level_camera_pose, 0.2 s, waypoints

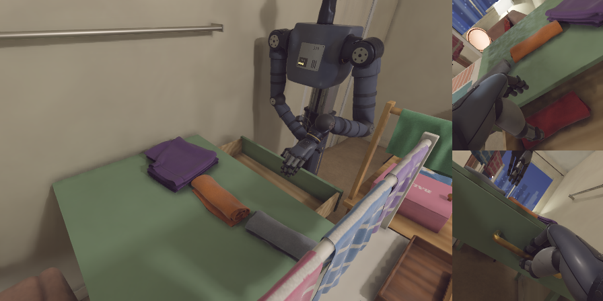R 354 735 1038, -47 72 -51, -54 -69 -47, 0, tips 15 36 124, 20 53 126, 4 46 122, -12 49 119, -28 55 109. L 288 568 799, -12 99 3, 76 7 64, 84, tips 15 3 125, 21 -96 125, 4 -96 125, -13 -97 122, -27 -96 106. Base. Camera 1441, 1 53 85, 100 -3 0
R588684509453572449446431453000t500500500i500500500m500500500r500500500l500500500 L572642450488599503576507564084t500500500i500500500m500500500r500500500l500500500 B500500500

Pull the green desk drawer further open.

R589684510453571448445430454021t500488500i500516498m500518502r499516502l500511500 L572642450487599502576509564084i500499500l500498500 B499500500
